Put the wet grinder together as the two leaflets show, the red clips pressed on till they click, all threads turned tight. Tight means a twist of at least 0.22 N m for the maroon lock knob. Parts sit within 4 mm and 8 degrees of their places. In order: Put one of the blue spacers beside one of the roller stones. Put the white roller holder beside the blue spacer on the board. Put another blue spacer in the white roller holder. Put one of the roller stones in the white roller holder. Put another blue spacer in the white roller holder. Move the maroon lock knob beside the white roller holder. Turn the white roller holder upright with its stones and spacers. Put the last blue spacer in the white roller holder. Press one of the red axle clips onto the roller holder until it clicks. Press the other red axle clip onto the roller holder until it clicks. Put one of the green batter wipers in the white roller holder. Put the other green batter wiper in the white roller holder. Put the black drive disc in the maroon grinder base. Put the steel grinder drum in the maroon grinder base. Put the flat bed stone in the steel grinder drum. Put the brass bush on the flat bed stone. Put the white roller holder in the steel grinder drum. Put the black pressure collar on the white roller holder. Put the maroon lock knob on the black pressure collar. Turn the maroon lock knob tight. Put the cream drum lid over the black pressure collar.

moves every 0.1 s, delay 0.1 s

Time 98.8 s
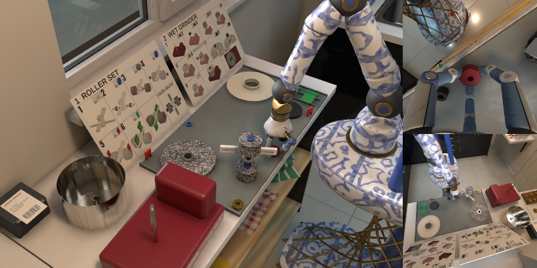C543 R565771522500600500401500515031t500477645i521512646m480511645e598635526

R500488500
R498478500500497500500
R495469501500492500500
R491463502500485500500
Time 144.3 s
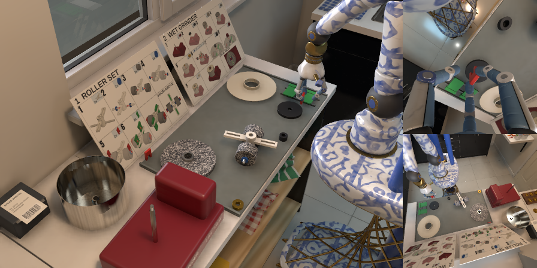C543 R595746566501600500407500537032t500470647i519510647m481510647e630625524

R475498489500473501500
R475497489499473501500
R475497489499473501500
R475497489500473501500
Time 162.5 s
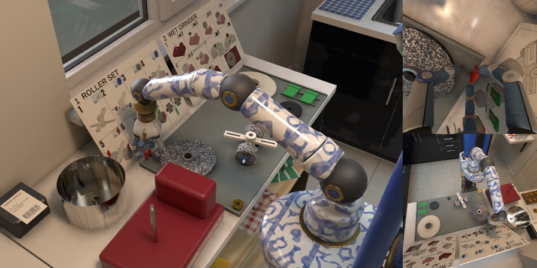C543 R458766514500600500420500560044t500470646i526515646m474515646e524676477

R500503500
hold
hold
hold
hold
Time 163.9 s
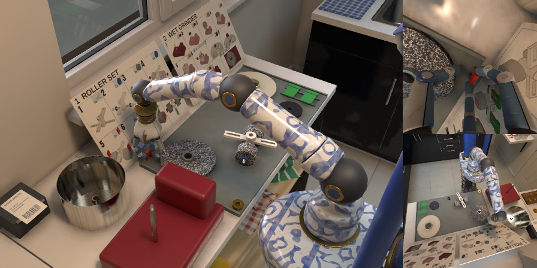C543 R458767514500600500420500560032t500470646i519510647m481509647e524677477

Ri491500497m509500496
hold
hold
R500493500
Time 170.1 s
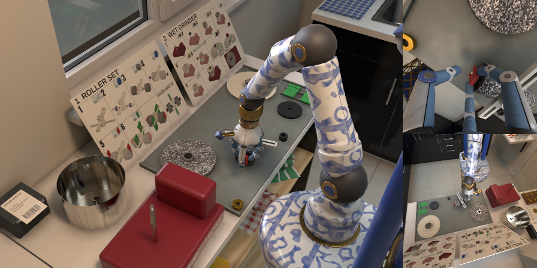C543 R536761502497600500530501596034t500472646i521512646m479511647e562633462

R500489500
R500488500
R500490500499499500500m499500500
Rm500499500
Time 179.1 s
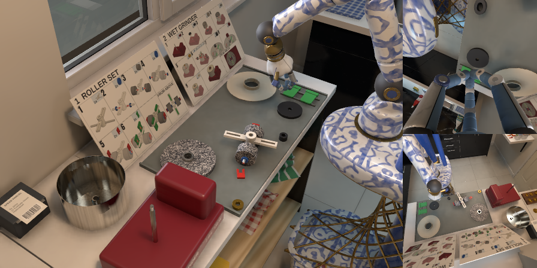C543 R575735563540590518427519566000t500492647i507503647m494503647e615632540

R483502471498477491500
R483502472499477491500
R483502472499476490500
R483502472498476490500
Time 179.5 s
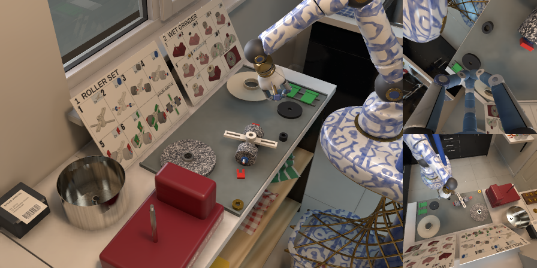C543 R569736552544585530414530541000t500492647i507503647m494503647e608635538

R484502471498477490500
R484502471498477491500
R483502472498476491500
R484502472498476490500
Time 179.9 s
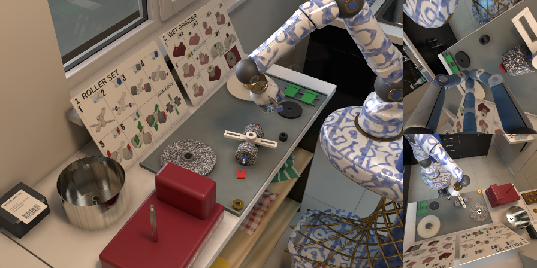C543 R562737540543579543410543509000t500492647i507503647m494503647e599640533

R484502472498476490500
R483502472499476491500
R484502472499476491500
R484502472498477490500
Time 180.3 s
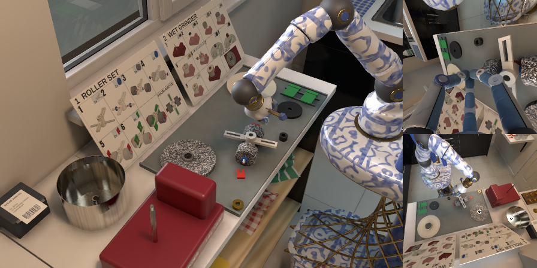C543 R553737527535574557423557473000t500492647i507503647m494503647e591647524

R484502472498477490500e487515487
R484502473498476491500
R484502473498476491500
R484503472499476491500
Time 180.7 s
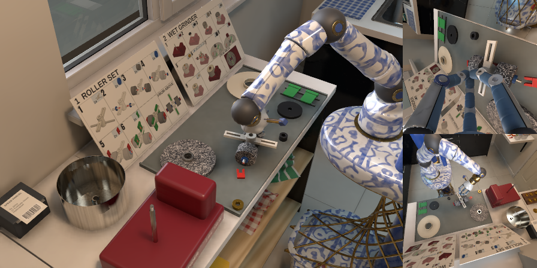C543 R546738515524571566446566448000t500492647i507503647m494503647e586654518

R484508472499476491500
R484514473498476491500
R484524474498476490500
R485534474498477491500
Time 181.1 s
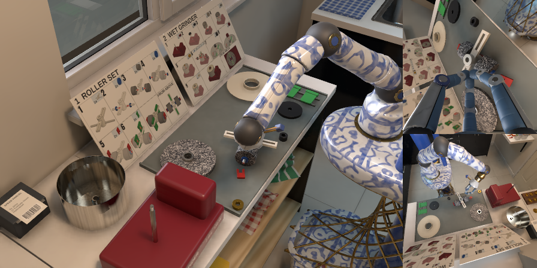C543 R539742505512570570473570434000t500492647i507503647m494503647e583659512

R487538477499480493500
R491537483499485495500
R495529491499491497500
R498519497499496499500
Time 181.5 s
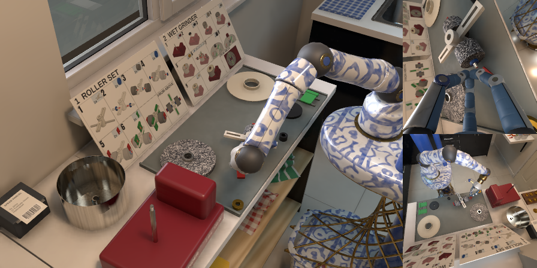C543 R534758496501570571499571430000t500492647i507503647m494503647e578670505

R500510500
R501505500
R500502500
hold
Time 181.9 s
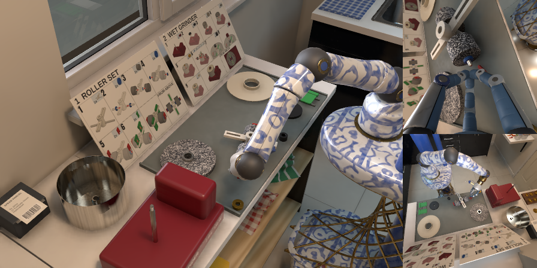C543 R534762496500571571500571429000t500492647i507503647m494503647e577673504

hold
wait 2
Rt500494500i508505500m491505500
hold
Ri508505500
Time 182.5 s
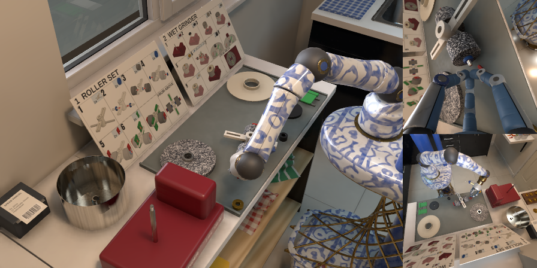C543 R534762496500571571500571429009t500488647i511506646m489506646e577673504

Ri508505499m491505499
Ri509506500m491505500
Ri510506500m490506500
Ri510506501m490506501
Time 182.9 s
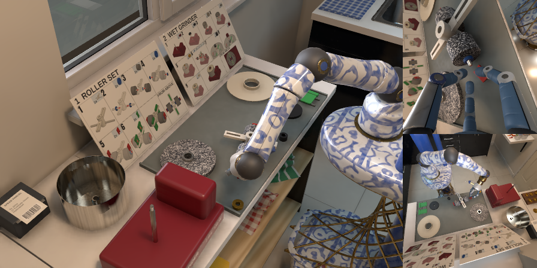C543 R534762496500571571500571429025t500486647i521512646m479512646e577673504

Rt500501500
hold
hold
R501507500
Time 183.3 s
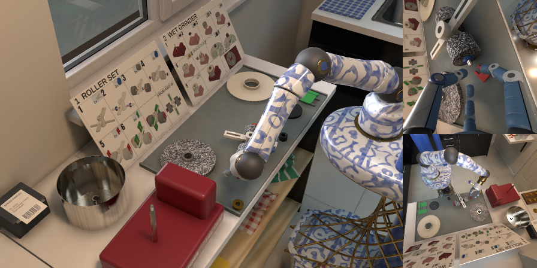C543 R534762496500571571500571429035t500487647i528515647m473516647e577673504

R502515500e496509501
R502518500
R501516501
R500510500
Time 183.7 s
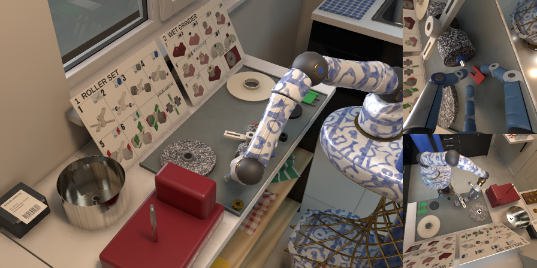C543 R534768496500570571500571430035t500487647i528515647m472516647e575677503

R500506500
hold
Ri500501500
Ri500502500m499503501
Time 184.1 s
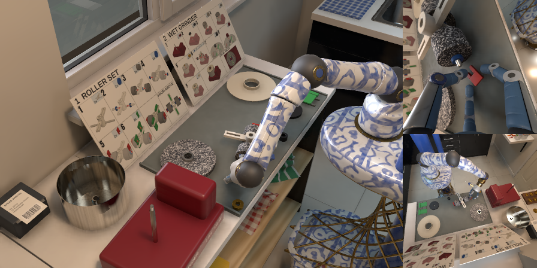C543 R534770496500571571500571429035t500487647i528515646m472515646e575678503

Ri500503500m499504501
Ri500504501m499505502
Rm499506502
Ri500504501m499507502
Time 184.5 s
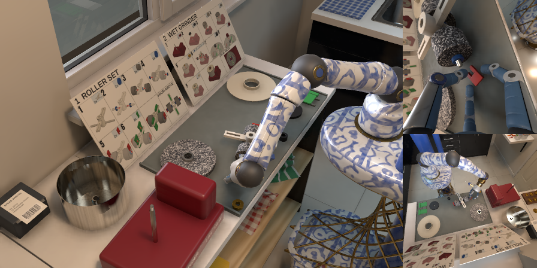C543 R534770496500571571500571429035t500487647i528516647m473515647e575678503

R500503500m498507501
R500500500
hold
Ri501499500m499500500
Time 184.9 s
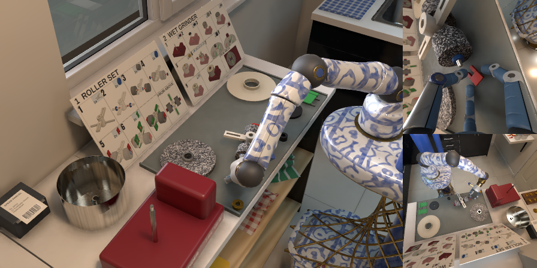C543 R534769496500571571500571429036t500487647i527517647m473517647e575678503

Ri501498499m499499499
Ri501497499m498499499
Rm498499499
Ri490495500m509495500
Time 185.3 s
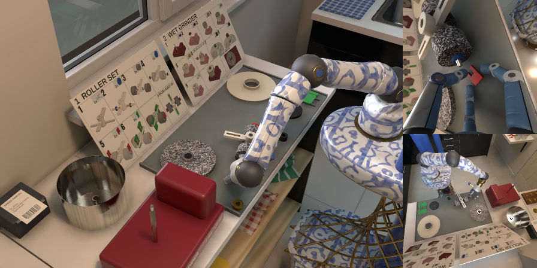C543 R534770496500571571500571429035t500487647i528515646m471515646e575678503

hold
Rm509496501
hold
hold
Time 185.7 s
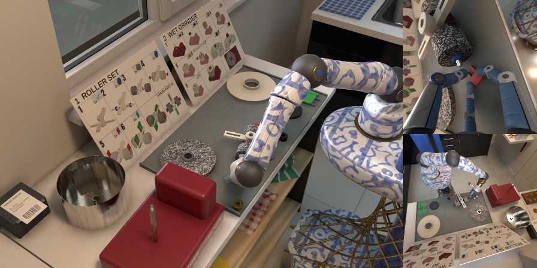C543 R534769496500571571500571429022t500487647i519510646m481511647e575678503

hold
hold
hold
hold
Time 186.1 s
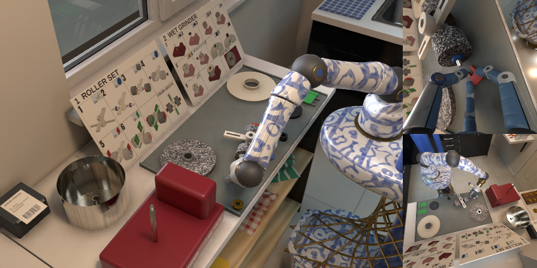C543 R534769496500571571500571429021t500487647i519510646m481511647e575678503

hold
hold
Ri506504500m494504499
hold
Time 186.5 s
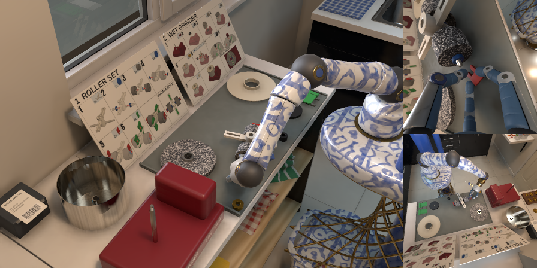C543 R534769496500571571500571429021t500487647i519510646m481511647e575678503

Rm495503500
hold
hold
hold
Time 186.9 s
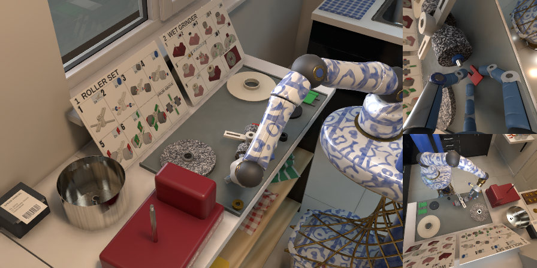C543 R534769496500571571500571429030t500487647i524514646m475514647e575678503

hold
hold
hold
R501501500
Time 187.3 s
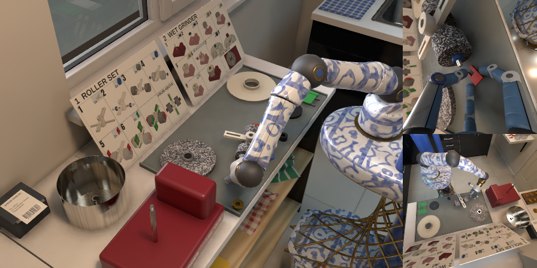C543 R534769496500571571500571429030t500487647i524514646m475514647e575678503

R501503500
hold
Rm500502500
Ri500501501m500503500
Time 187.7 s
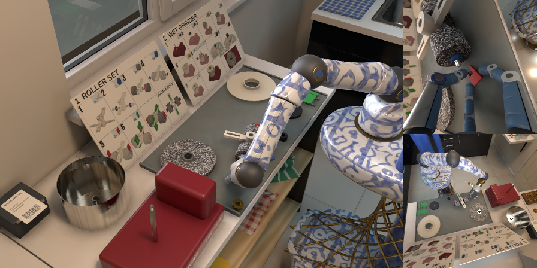C543 R534770495500571571500571429030t500487647i524513646m475513646e575678503

Ri500502501m500505500
Ri492497501m509499501
Ri492497502m510499502
R500501501i491498501
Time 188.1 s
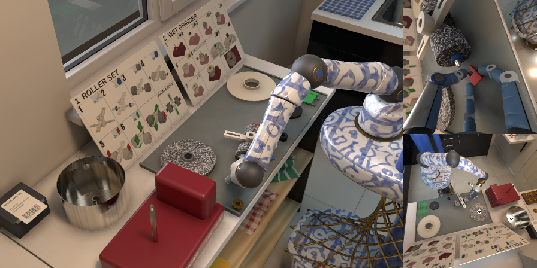C543 R534770495500571571500571429025t500487647i521512647m479512647e575678503

Ri490497500
Ri487496497
Ri485496494
Ri488498494
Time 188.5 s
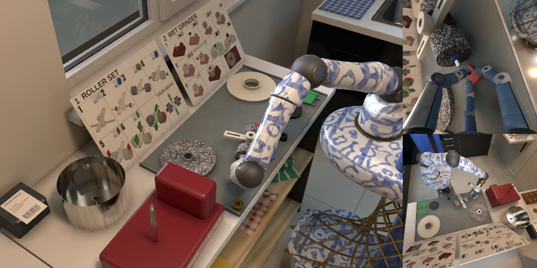C543 R534770495500571571500571429020t500487647i517509649m480510649e575678503

Ri492501496
Ri495504497
Ri496506497
Ri497505497
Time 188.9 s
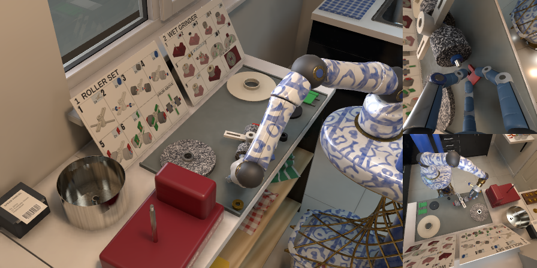C543 R534770496500571571500571429022t500487647i517512647m479510649e575678503

hold
hold
R500498500
R499494498
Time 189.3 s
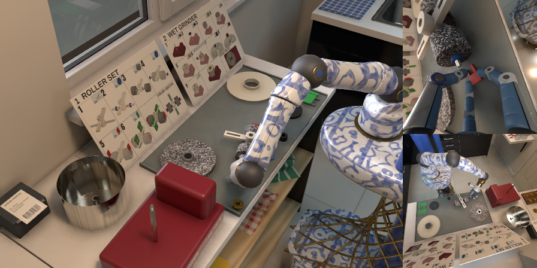C543 R534770496500571571500571429023t500487647i518514646m480510649e575678503

R498490496i498494501
R498487493i496488501
R498485492i498487501
R498484493i494489499
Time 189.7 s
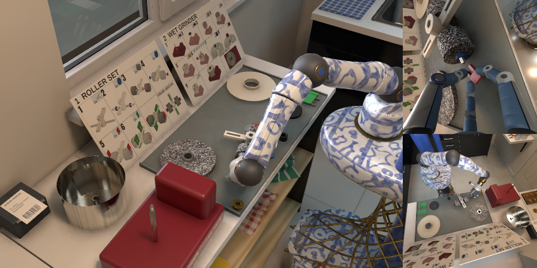C543 R533765493500571571500571429021t500487647i519505648m482513649e576677502

R498485494i492496497m505499499
R499487495i497504499
R499492497i501508500m501500500
Ri503508501
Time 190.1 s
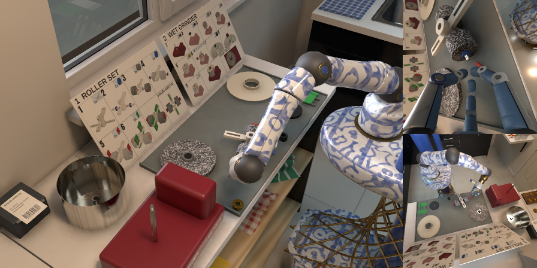C543 R533760491500571571500571429014t500487647i513503646m486512648e577675501

Ri503505500
hold
hold
hold
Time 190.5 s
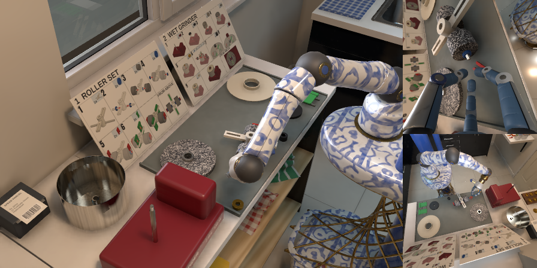C543 R532759491500571571500571429017t500487647i516509646m486512648e577675501

hold
hold
Rt500497501i502501501m498501501
Rt500482505i514508505m485508504
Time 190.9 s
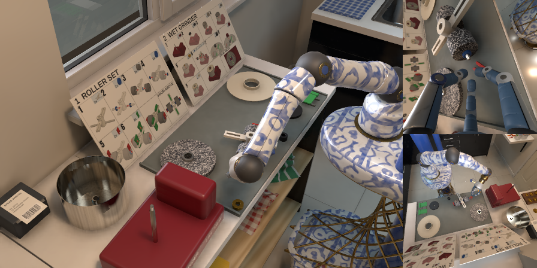C543 R532759491500571571500571429018t500486647i517510647m486512648e577675501

R500499500t500464507i531518505m465518504
Rt500449502i540523503m459520501
Rt500454497i541524496m460520496
Rt500468494i528516494m471514493
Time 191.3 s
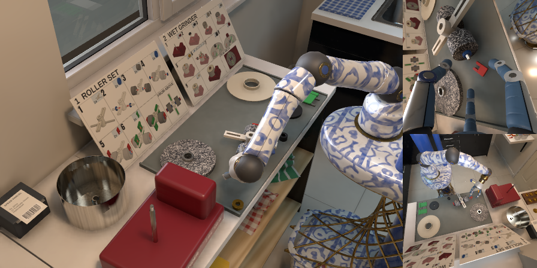C543 R532759491500571571500571429112t500436652i556532652m446532652e577675501

Rt500483495
hold
Rt500496498m497502499
hold
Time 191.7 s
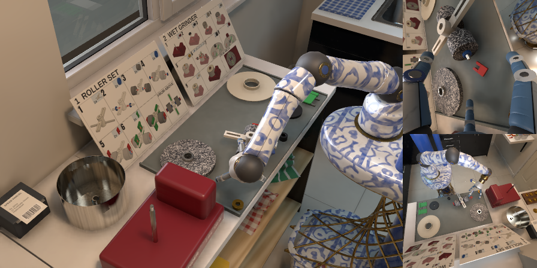C543 R532759491500571571500571429142t500419647i570541647m430540647e577675501

hold
R500500500498498499500t500508500i496498500m505497500
R501499501497496499500t500513500i491495500m510494500
R501499501496495498500t500512500i490494500m510494500
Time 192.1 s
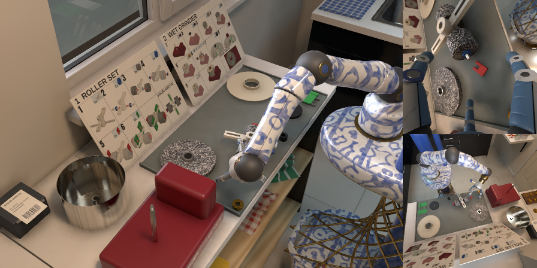C543 R532759491499572569503569428135t500425647i566538647m434538647e577673502

R501499501495494498500t500509500i491495500m509495500
R500499501493492497500t500506500i491495499m509495499
R501498502492491496500t500505500i491495500m509495500
R501498502491490495500t500504500i490494500m510495500
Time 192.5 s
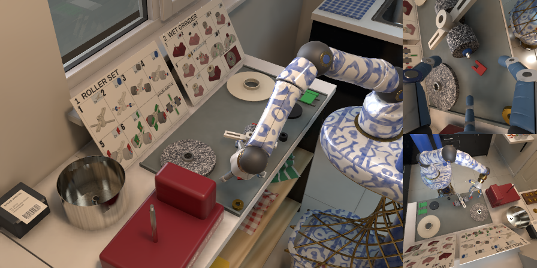C543 R533759491494578562514562423110t500436647i554531647m446531647e578668507

R500498502491489495500t500506500i490494500m511494500
R500498503491488495500t500507500i490494500m510494500
R501498503490488495500t500508500i490494500m510494500
R501498503490489495500t500508500i490494496m510494496
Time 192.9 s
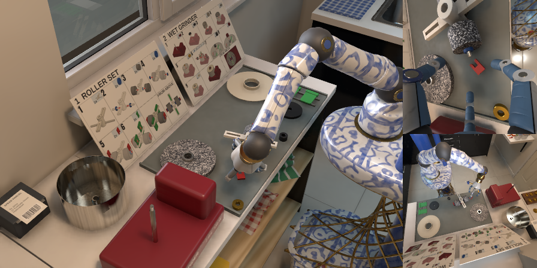C543 R533759492491586550532550420087t500443647i543525647m457525647e580662516

R501498503490489495500t500508500i490494492m510494492
R500498502490488495500t500508500i490494488m510494488
R500499502490488495500t500509498i491495490m509495490
R500498502490488495500t500512492i496498494m504498494
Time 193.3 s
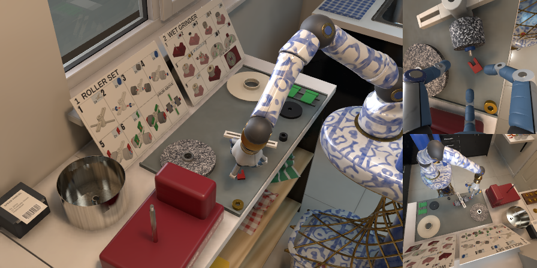C543 R533759493490593535550536421060t500454646i529517635m471517635e582658525

R500498503490488495500t500512489i497498497m503498497
R500498503490489495500t500512489
R500499503490489495500t500510496i494496497m506496497
R500499503490488495500t500497502i499500500m501500500
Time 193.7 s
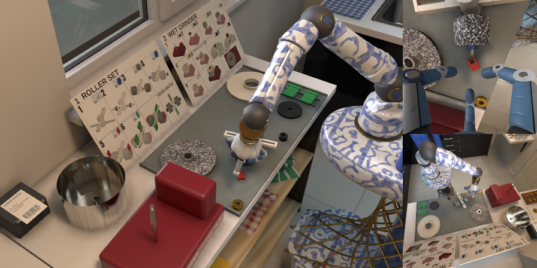C543 R533758493492597522563522426046t500468635i526515633m474515633e583657533

R500499503490488495500t500498499
R499501502490489496500t500500497
R500503502491490496500t500505497i494496497m506496497
R500505502493492496500t500510496i486492492m514492492
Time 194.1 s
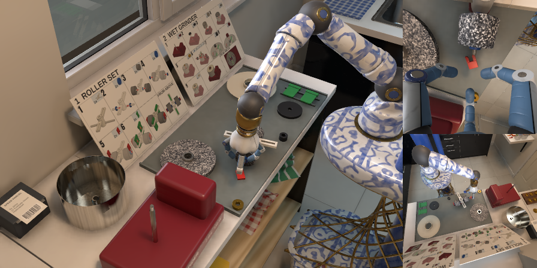C543 R533759494497600506578506437042t500469633i524514632m476514632e583659544

R500506502495494497500t500499500i501500500m499500500
R500508501497496498500t500498500
R500509500498498499500
R500507500e497507504
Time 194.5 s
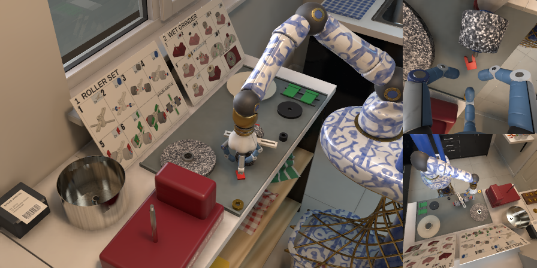C543 R533762494500600501582500442039t500470633i523513631m477513631e582662548

R500505500i502501501m498501501
R501504500
R500503500
hold
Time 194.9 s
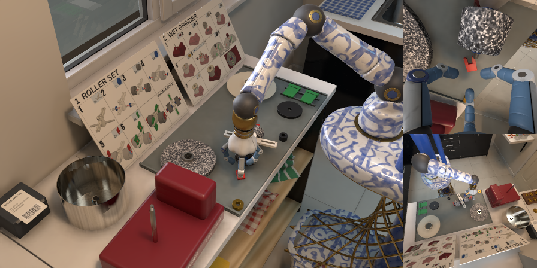C543 R533764494500600500582500442043t500470633i526515633m475515632e581664548

hold
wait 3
R501506502
R501513503
R500519502
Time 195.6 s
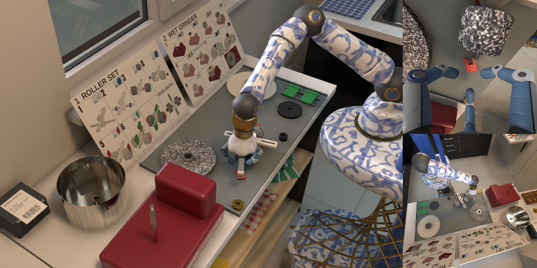C543 R533765494500600500582500442043t500470633i526515633m474515633e581665549

R500521501
R500518500
R501513500
R500508500
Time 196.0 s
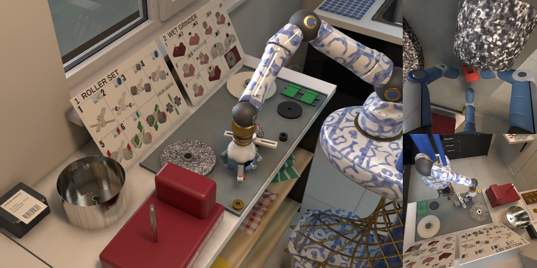C543 R533773495500600500582500442043t500470633i526515633m474515633e578669548

R500504500
hold
hold
hold
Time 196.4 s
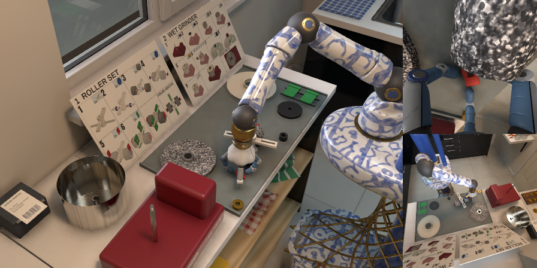C543 R533775495500600500582500442043t500470633i526515633m474515633e577670548

R500500500
R500502500
R500503500
R500503500
R500500500
hold
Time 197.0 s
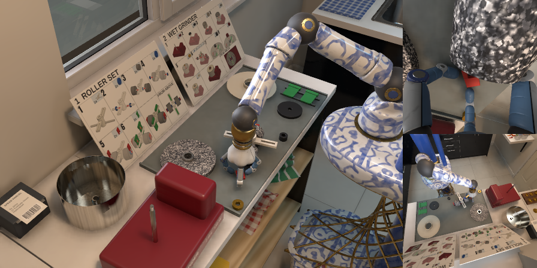C543 R533776495500600500582500442043t500470632i526515632m474515632e577670547

hold
hold
hold
hold
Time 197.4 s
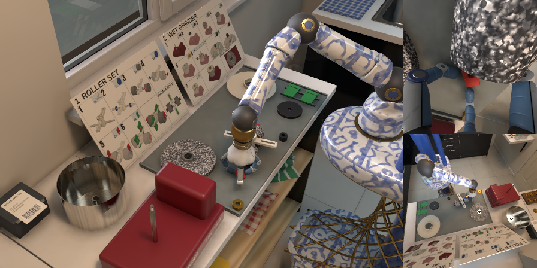C543 R533776495500600500582500442043t500470633i526515633m474515633e577670547

Rt500503500i499499500m501499500
R501500500t500506500i496498500m504498500
hold
Rt500504500i496498500m504498500
